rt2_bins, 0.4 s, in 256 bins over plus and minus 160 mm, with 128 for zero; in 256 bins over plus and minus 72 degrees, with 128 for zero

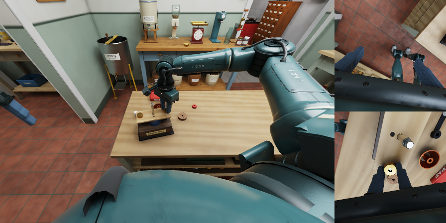R 463 -176 148, 0 0 -100, 94 35 0, 26. L 421 292 300, 0 0 -100, 0 -100 0, 110. Base. Head -23 46. Camera 104 -31 528, 64 -27 -72, -39 -92 0

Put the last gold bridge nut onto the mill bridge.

0 127 128 128 129 128 43 221 128 128 128 128 128 128 0 128 128 128 128 128
